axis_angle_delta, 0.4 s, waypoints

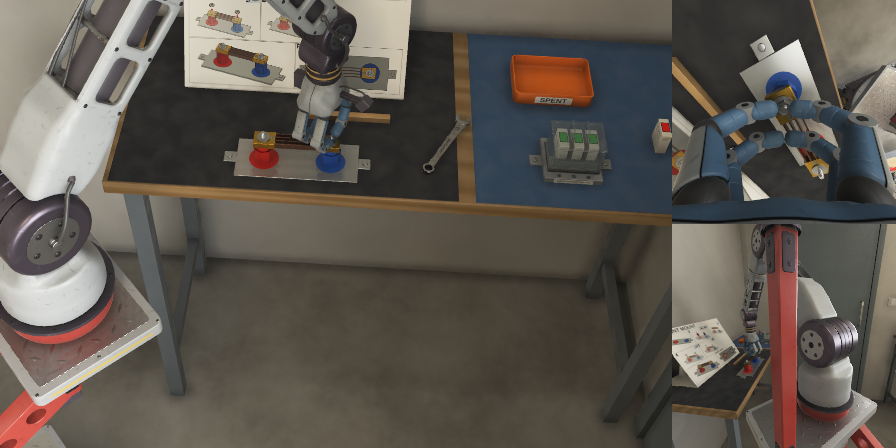R 792 30 909, 0 -1 -100, -93 -38 0, 11, tips 19 -13 130, 18 14 130, -18 8 129, -18 -8 129. Base. Camera 66 -836 2095, 41 46 -78, 77 -63 3

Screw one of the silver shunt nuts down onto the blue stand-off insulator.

position: -1.0 -1.1 0.0; rotation: 0.00 0.00 1.00 50.3; gripper: 2.0; thumb: 0.0 -0.5 0.0; index: 0.0 0.4 0.0; middle: 0.0 0.9 0.1; ring: 0.0 -0.9 0.1
base: 0.0 0.0 0.0
